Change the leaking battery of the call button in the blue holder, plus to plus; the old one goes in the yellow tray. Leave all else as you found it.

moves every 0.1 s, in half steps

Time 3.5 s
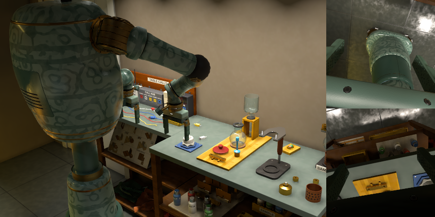C522 R502688625500600500427500568110e523594567 L446687676500600500573500431110e388634632

L500500500500500500460
R503490494500502500500 L506492494500514500500
R510472487500506500500 L513480487499536501500
R521452476500510500500 L524466479499564501500
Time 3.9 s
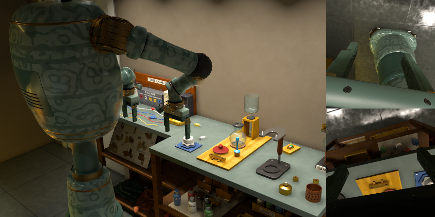C522 R504684624500600500429500571110e524592565 L448684674500600500559500419070e388634633

R530436465499514501500 L538452470497588503500
R534426460499518501500 L542444466499602504500
R533422459497518503500 L542444466500606506500
R533422459497518503500 L542444466500608506500e533486521
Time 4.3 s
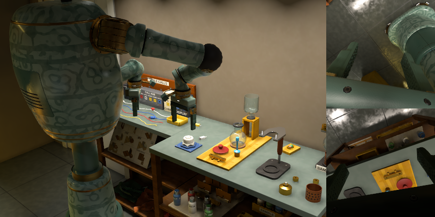C522 R511668615499600499438500579110e531583555 L457672667496600501487500401070e394632636

R534422460499518501500 L544442467501608504500
R534422460499518501500 L542444469501608504500
R533424459497518503500 L544444467501606504500
R533424459497518503500 L547444467503606503500
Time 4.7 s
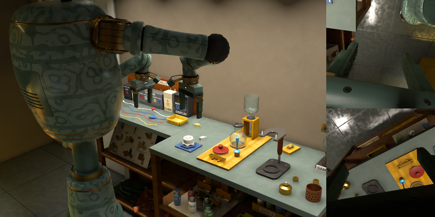C522 R519651607497600499450500587110e535572542 L467660661496600506419500441070e402628639

R534422460499518501500 L547444467504606501500
R534422460499518501500 L544444467504604501500e533478524
R531424460499518501500 L547442467503606500500e528468559
R531424460497518503500 L547444467504606499500e528452591
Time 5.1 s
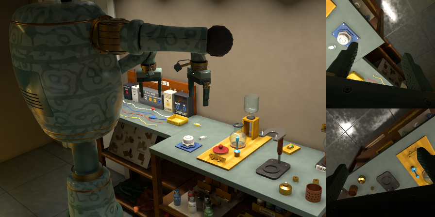C522 R526635598496600499462499592110e535563530 L477648654502599511402500518070e409623646

R533424462497518503500 L545446466504606499500e531436596
R534422460499518501500 L545446466501606499500e535428583
R534422460499518501500 L547444465500606497500e537432559
R533424459499518501500 L545442463501606496500
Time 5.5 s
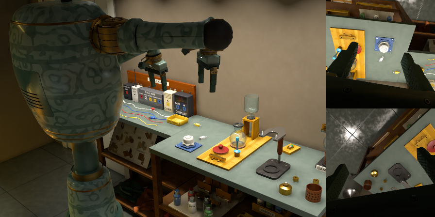C522 R534618590495600499475500597110e533557519 L487636646511599509444499583070e416609663

R533424459499518501500 L547442462500606494500
R527434465499516501500 L548442460499606496500
R521450473499512501500 L545444460499606496500e540460492
R514468486499506501500 L545444460497608494500e541450496
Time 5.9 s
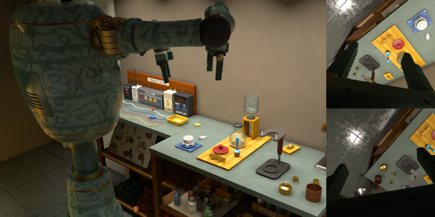C522 R539605583493600499485500599110e531553512 L498624638517599497520500598070e425601661

R506486494499502501500 L544442462497608494500e542448489
R500498500 L537450466497594494500e540454480
L527462473496572496500e530458487
L516476484497544497500e518468499
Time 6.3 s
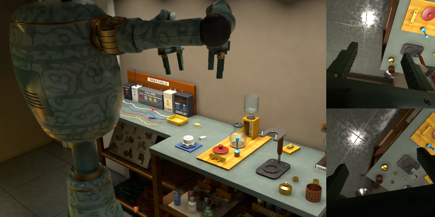C522 R540605583493600499485500599110e531552512 L505614632514598485574500567070e433590659

L506490494
L500498500500504500500
hold
hold
L499500499
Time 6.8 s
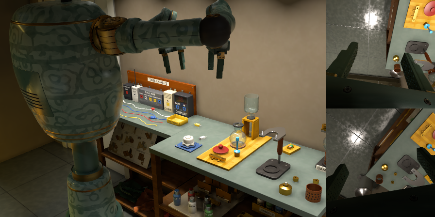C522 R540605583493600499485500599110e531553512 L505614631513598484577500564070e434588659

R500506500e500510500 L499506499e497504506
R500514500e500520500 L499514501e499508510
R500522500e500528500 L499522501e499514510
R500526500e500532500 L500526500e499522510
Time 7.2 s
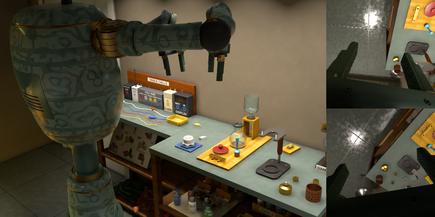C522 R540608583493600499485500599110e531556512 L505617631513598484577500564070e434590660

R499532499e500538500 L500532500e500528508
R499538499e500546500 L499540499e499534510
R499546501e501548501 L499544499e499538510
R499552501e501550501 L499550501e499544507
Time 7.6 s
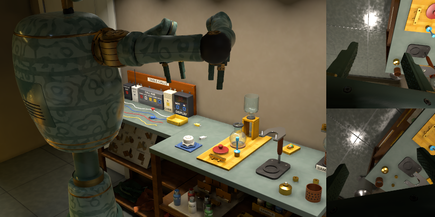C522 R540616583493600499485500599110e531566512 L505626631513598484577500564070e434597662

R500550500e501550499 L499552501e499544507
R499546499e501546499 L500546500e499542507
R499544499e501546499 L500544500e501542507
R500542500e501548501 L500544500e501542507
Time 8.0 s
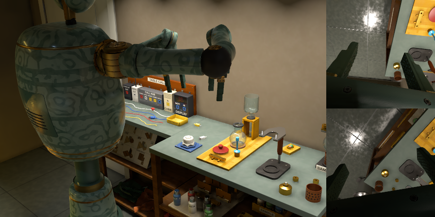C522 R540627583493600499485500599110e531576512 L506636631513598484577500564070e434606663

R500542500e501546501 L499542501e501542507
R499542501e503546500 L499540499e501542507
R497542500e503548500 L499542499e501542507
R499544499e503546500 L500544500e501542507
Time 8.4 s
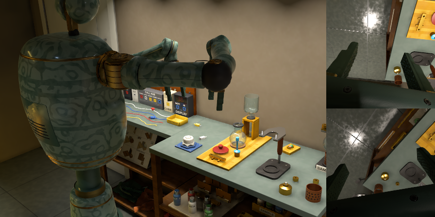C522 R540636583493600499485500599110e532586512 L505646631513598484577500564070e434616665

R500542500e503544500 L500542500e503540508
R500542500e503546500 L500542500e503542508
R500544500e503548500 L499544501e501544510
R499544499e503548500 L499544501e501542510
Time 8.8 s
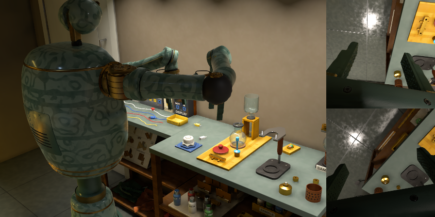C522 R540646583493600499485500599110e532596512 L506656631513598484577500564070e435625667

R497540500e504544501 L499540499e503540508
R497542500e504544501 L499542499e503542508
R500542500e504544501 L500542500e504542510
R500542500e504546501 L500544500e504542510
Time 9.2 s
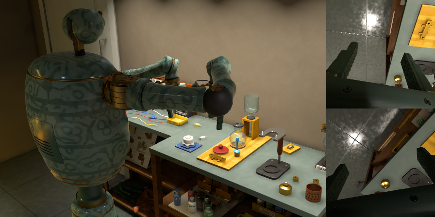C522 R540656583493600499485500599110e533606512 L506665631513598484577500564070e436634669

R500540500e504546501 L499542499e504542510
R499542499e504546501 L497542500e504542510
R499542499e504544501 L499540501e504540510
R500540500e504542501 L500538500e504538510
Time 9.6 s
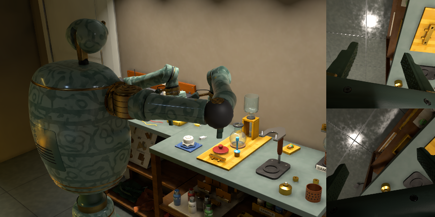C522 R540665583493600499485500599110e533616512 L505674631513598484577500564070e437643671

R500538500e504542501 L500538500e506538511
R500542500e504544501 L500542500e506542511
R500542500e504546501 L500544500e506542511
R500538500e504544501 L499538499e507538513
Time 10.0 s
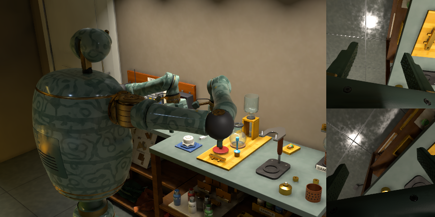C522 R540674583493600499485500599110e534626512 L506683631513598484577500564070e438651673

R497540500e504544501 L497540500e506540514
R497540500e504544501 L499540501e507540513
R499540499e504544501 L500540500e507540513
R499542499e504544501 L499542499e507540513
